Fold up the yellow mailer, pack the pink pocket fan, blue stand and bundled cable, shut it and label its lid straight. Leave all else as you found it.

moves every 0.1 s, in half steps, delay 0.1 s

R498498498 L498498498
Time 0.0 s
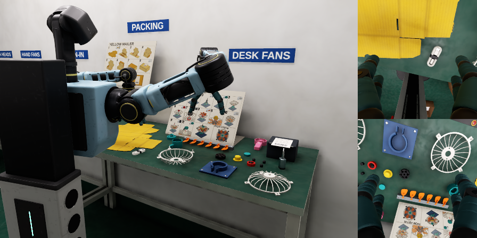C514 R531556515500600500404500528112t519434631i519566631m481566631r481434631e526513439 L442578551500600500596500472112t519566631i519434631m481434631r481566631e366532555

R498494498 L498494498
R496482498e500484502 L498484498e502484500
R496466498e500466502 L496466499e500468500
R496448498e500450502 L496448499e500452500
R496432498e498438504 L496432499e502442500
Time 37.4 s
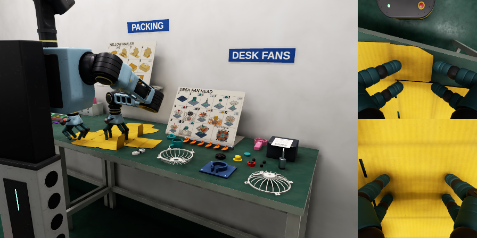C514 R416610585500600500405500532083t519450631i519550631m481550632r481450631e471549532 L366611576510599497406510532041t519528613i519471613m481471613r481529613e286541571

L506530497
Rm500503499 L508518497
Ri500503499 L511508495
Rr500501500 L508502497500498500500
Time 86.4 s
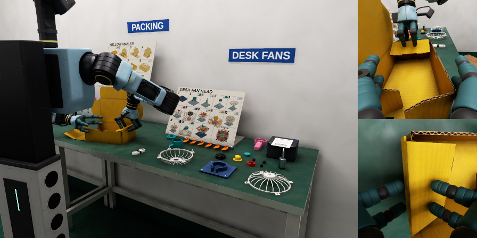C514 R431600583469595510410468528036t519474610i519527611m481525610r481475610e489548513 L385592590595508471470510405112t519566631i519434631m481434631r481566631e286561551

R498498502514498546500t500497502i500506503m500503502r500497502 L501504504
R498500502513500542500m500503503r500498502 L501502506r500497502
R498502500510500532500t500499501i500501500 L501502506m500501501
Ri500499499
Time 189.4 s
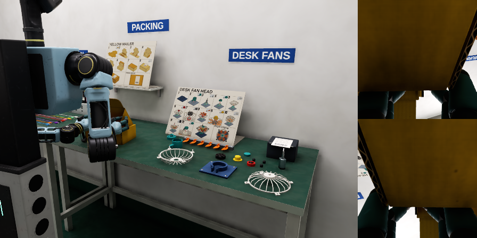C514 R429586580538487592407496537000t518492629i519505629m481505630r481493631e435579460 L383586596527487596404504527015t518517630i519486631m481486631r481516631e299579515

Lt500504501r500501500
Lt500500501i500502499m500502499r500497499
L499500496t500493498i500511496m500511496r500488496
L493502475t500498499i500503499m500502499r500498499
L486504450498500502500t500493497i500511496m500511496r500489496
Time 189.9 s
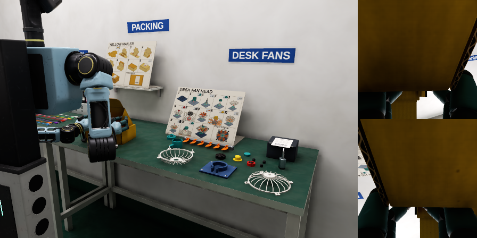C514 R429586580537487592407496537000t518492629i519505629m481505630r481493631e435579460 L383586596527488596404504527012t518517630i519489629m481489629r481514630e299579515

L481504429491502505500t500490496i500516493m500515493r500482492
R502500500498500500500 L482502423481502510500i500515493
R506500499497492494500 L486500436470504514500t500503503i500489504m500489504r500506502
R511500495495484489500 L496496453461506519500t500508504i500482505m500483505r500511503
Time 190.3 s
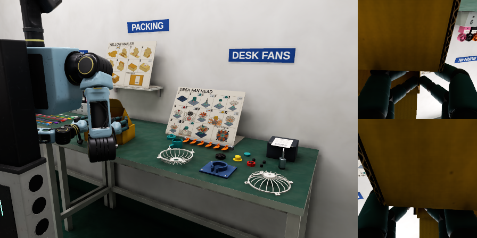C514 R429586580537488592407496537000t518492629i519505629m481505630r481492631e436579460 L381587586528494596404503528000t518511628i519499626m481495627r481510629e294577507

R511500495496484487500 L504494470457508523500t500508503m500481505r500513503
L511492479456508525500i500490502m500490502r500510502
L514492482456508525500m500498500
L518492482458508529500
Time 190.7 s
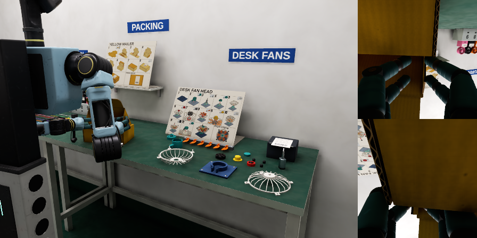C514 R430586580529488595404502530000t518492629i519505629m481505630r481492631e441578458 L381587581530520593405499531021t518519631i519482631m481479632r481524632e294576500

Rt500515492i500476485r500532478 L522490483460510531500r500498499
L525490481461512533500t500507500i500493500m500495500r500503499
L525488481463516536500t500509500i500491500m500492500r500505498
L523486481465518538500
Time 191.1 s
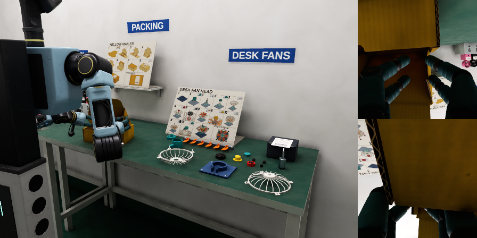C514 R430586580529488595404502529000t518492629i519505629m481505630r481492631e441578458 L384586579529544585407491536027t518522631i519479631m481478631r481529632e302578499

L518482482467520538500
L516480482469522538500r500498499
L512476481471524539500r500495499
L512476483475524537500r500494499e567510545
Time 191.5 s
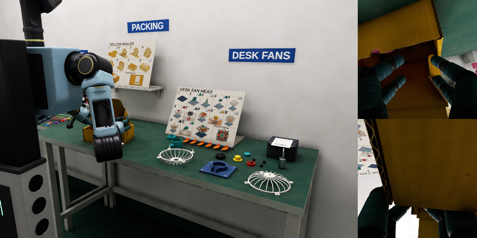C514 R430586580529488595404502529000t518492629i519505629m481505630r481492631e441578458 L387584576527564572414481548039t518528631i519472631m481472631r481534631e312580503

L507480489482518528500r500493499e532510581
L505488495r500493500e492506622
L500494498495504507500r500496500e462496650
Lr500499501e453482663
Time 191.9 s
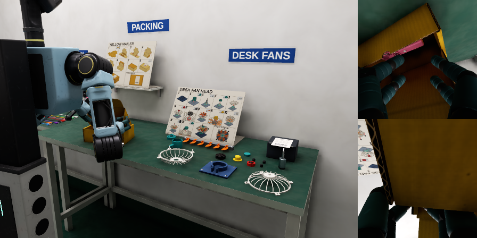C514 R430586580529488595404502529000t518492629i519505629m481505630r481492631e441577458 L389581573524574563423475558039t518528631i519472631m481472631r481528630e314581518

L496500503e455466664
Le461450658
Le470438651
Le477426644
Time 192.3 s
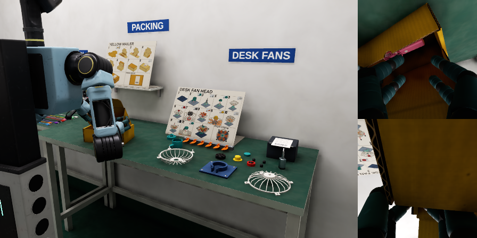C514 R430586580529488595404502529000t518492629i519505629m481505630r481492631e441577458 L389581573524574563423474559039t518528631i519472631m481472631r481528631e308575543

Le486416635
Le494406626
Le501398615
L498500504e508392606
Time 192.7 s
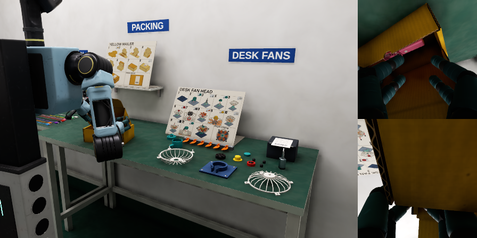C514 R430586580529488595404502529000t518492629i519505629m481505630r481492631e441577458 L389581573523574563424474559039t518528631i519472631m481472631r481528631e307562563

Le516384597
Le521378587
Rr500533477 Le531372575
Le534366565
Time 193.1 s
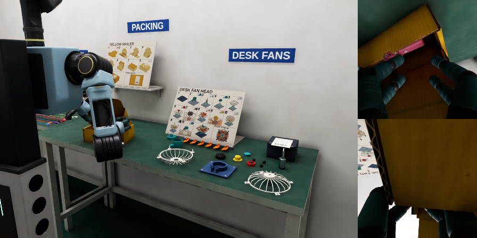C514 R430586580529488595404502530000t518492629i519505629m481505630r481492631e441577458 L389582573523574563424474559039t518528631i519472631m481472631r481528631e310544577

L498498502498500500500e542360552
L498494498496504503500t500509500i500490500m500491500r500510500e545358538
L501484492490512513500t500515500i500485500m500485500r500515500e535378525
L504474486487522524500
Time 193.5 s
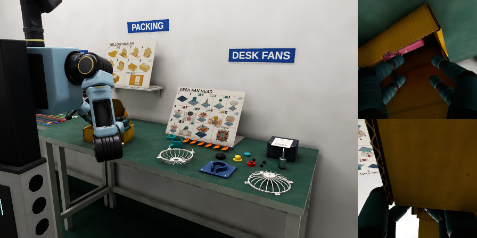C514 R430586580529488595404502530000t518492629i519505629m481505630r481492631e441577458 L389581573524575562424474560047t518532631i519469631m481469631r481531631e316523584

L505464480484530532500
L507456475485536534500
L508450473488538533500
L508446471490542531500
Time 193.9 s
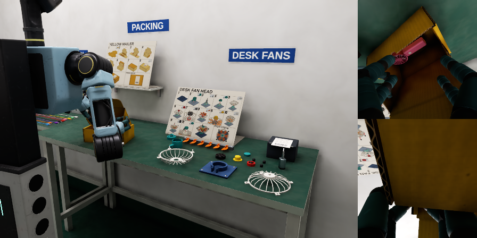C514 R430586580529488595404502529000t518492629i519505629m481505630r481492631e441577458 L389576570520583553439468573068t518543631i519458631m481458631r481542631e318513585

L508446471492542529500
L510444471494544529500
L511444475494544529500
L518442484494544528500t500509500i500490500m500490500r500510500
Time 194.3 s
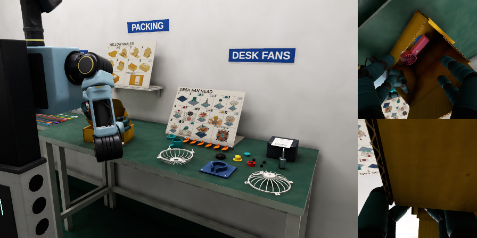C514 R430586580529488595404502529000t518492629i519505629m481505630r481492631e441577458 L391568566517588545463463585069t518543631i519458631m481457631r481542631e320507584

L527440497494544528500t500513500i500487500m500487500r500513500
L537436513495544526500
L550434533495544524500r500509500
L562432550495542522500r500508499
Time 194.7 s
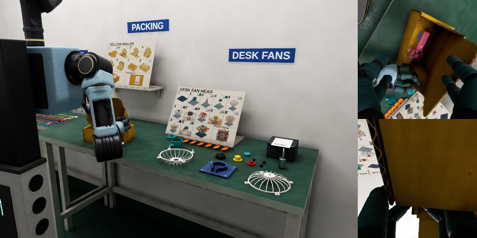C514 R430586580529488595404502529000t518492629i519505629m481505630r481492631e441577458 L395559565513591538490463592092t518555631i519446631m481446631r481551632e323501584

L571434562496542518500r500507499
L572434568496540518500r500503499
L574436570496540516500r500499500
L575448574494536515500t500503500i500497500m500497500r500501500
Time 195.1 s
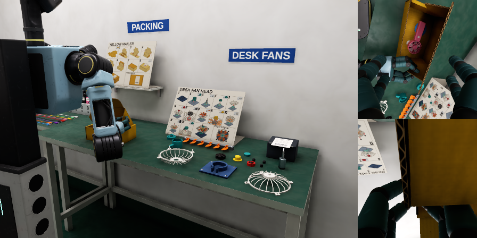C514 R430586580529488595405502530000t518492629i519505630m481505630r481493631e441577458 L405548575511594532515466593094t518556631i519445631m481445631r481558631e328498582

L577476577488528515500r500501500
L573502576482518512500t500502500r500501500
L564524569479508509500
L549528555481504506500
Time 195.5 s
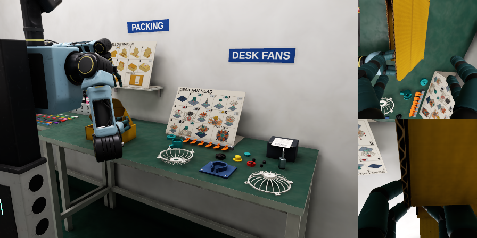C514 R430586580529488595405502530000t518492629i519505630m481505630r481493631e441577458 L417544587507597523531476592100t518558631i519442631m481442631r481558631e339499580

Rt500514493i500476486m500471480r500533476 L530522534
L514512516496500501500
hold
hold
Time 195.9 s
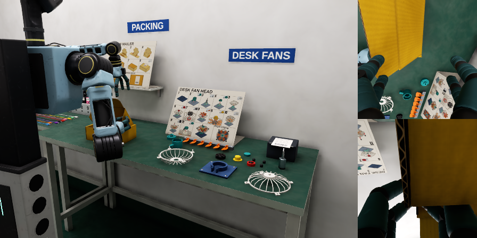C514 R430586580529488595405502530000t518492629i519505630m481505630r481493631e441577458 L422547592506599516532483593100t518558631i519442631m481442631r481558631e343501579

hold
hold
L494512497494504503500t500502500i500497500m500498500r500502500
L493522495485508504500t500505500i500495500m500495500r500505500
L489536489479508507500e504518501
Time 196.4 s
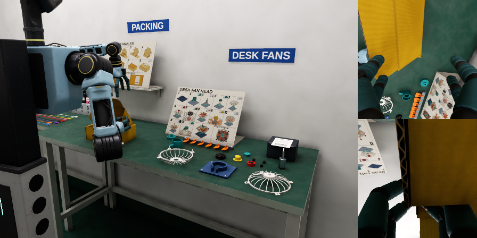C514 R430586580529488595405502530000t518492629i519505630m481505630r481493631e441577458 L422548592505599515533484593102t518559631i519441631m481441631r481559631e343502579

L488544482477506509500t500501500i500499500m500499500r500501500
L487552476477502509500t500498500i500501500
L487556472477500509500t500495500i500504500m500504500r500496500
L487560472479500509500t500494501i500510502m500509502r500490502
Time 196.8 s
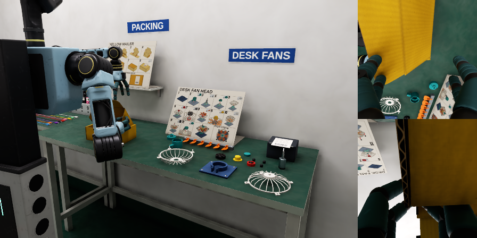C514 R430586580529488595405502530000t518492629i519505630m481505630r481493631e441578458 L420555590501600502536498593106t518561631i519439631m481439631r481561631e344506579

L489562474481500508500t500487502i500521503m500520503r500479503
L492562481483500508500t500480502i500532501m500532502r500468501
L496560487485500508500t500481501i500530500m500532501r500471500
L497556494485500508500t500483499i500527496m500530497r500474496
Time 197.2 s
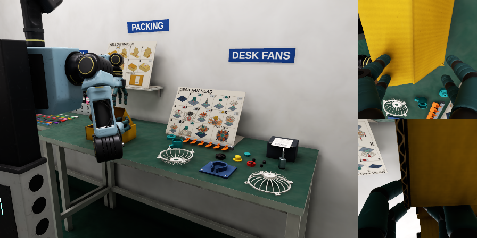C514 R430587580529487595405502530000t518492629i519505630m481505630r481493631e441578458 L419564586496599490536510593069t518545633i519459633m481456634r481539634e346512578

L496550498485500506500t500509498i500484497m500487497r500517498
L498538500487500504500i500477496m500478496
Rt500511495i500481489m500477485r500526483 L498530500489500505500t500500498i500487498m500489497r500510499
R496496499500502500500t500504499i500493497m500492496r500509496 L497516494494500503500t500502499i500487497m500488496r500508498
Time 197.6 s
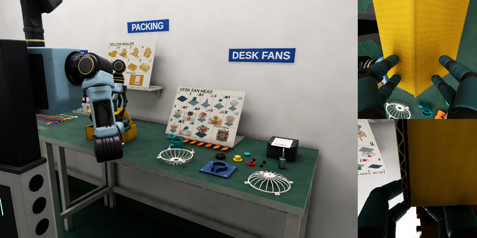C514 R430587580529488595405502530000t518492629i519505630m481505630r481493631e441578458 L419571585493598481535520591078t518547632i519453631m481453631r481543632e349516577

R496496501500504500500t500499500i500501500m500501500r500499500 L495508491m500495498
R494496503500506500500t500497500i500503500m500503500r500497500 L495502491i500494499
R492496501498506500500t500500499i500500499m500500499r500500499 Lt500502500i500498500m500498500r500503500
R483500474498506500500t500499500i500501500m500501500r500499500 Li500501501m500501501
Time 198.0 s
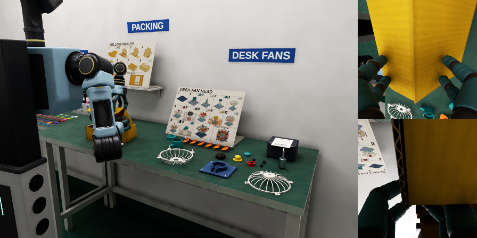C514 R430586580531487594405502532002t518490630i519508631m481508631r481490631e439578458 L418572584491597479535523591085t518547631i519446629m481447629r481546631e349517577

R475506442498502502500t500497500i500503500m500503500r500498500 Li500504502m500503502
R476508420491496507500r500497500 Li500506502m500505502
R486508418484490512500t500497499r500498499 Li500507502m500507502
R502504436475484519500t500501500i500504500m500504500r500497499 Li500508502m500508502
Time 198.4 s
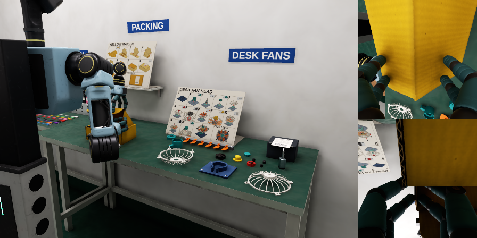C514 R427587572532491594405501532007t518487630i519510630m481510630r481488631e439575450 L418572584491597479535523591084t518547631i519446630m481447630r481547631e349517577

R516500458471478524500t500498501i500506500m500506500r500496500 Li500509502m500508502
R521496479470476528500 L500502502i500509501m500508501
R523494491470474530500t500497501 Li500508501m500507501
R524494501474474531500t500498501i500503501m500502501 Li500507500
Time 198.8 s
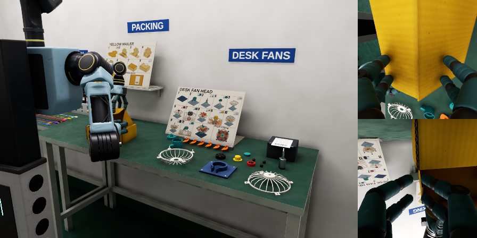C514 R429588566522510597403493522013t518485630i519515630m481515630r481484631e444569441 L418572584491597479535523591079t518547631i519452631m481453631r481547631e349517577

R523494509474474533500t500498501
R522496519475476535500r500499500
R521498525473476537500
R520502529473476537500
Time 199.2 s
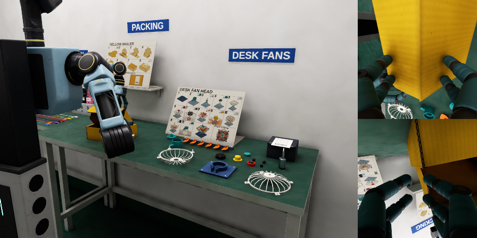C514 R433588567505525597403478511017t518483631i519517631m481517631r481483631e461564445 L418572584491597479535523591076t518547631i519455631m481455632r481547631e349517577

R522502531473476539500
R522502531475476539500
R524502531475476539500 Li500503500m500502500
R524502535475476537500
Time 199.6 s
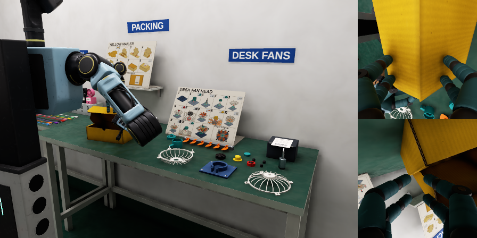C514 R436588572486538592408460503018t518483631i519517631m481517631r481483631e479554456 L418572584491597479535523591076t518547631i519455631m481455632r481547631e349517577

R523504539475478537500 Li500502500
R518508547480484530500
R512514550485490520500 Lm500501500
R503524539
